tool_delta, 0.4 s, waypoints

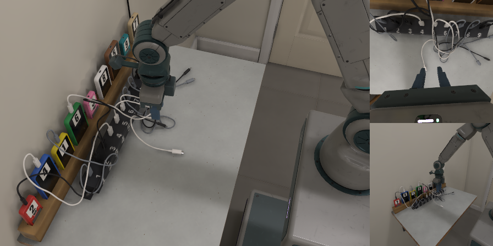R -72 746 579, -2 100 3, 16 -3 99, 30. Base. Camera 891, 0 81 58, 100 1 0

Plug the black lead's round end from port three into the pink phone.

R488531535500472488497 B500500500
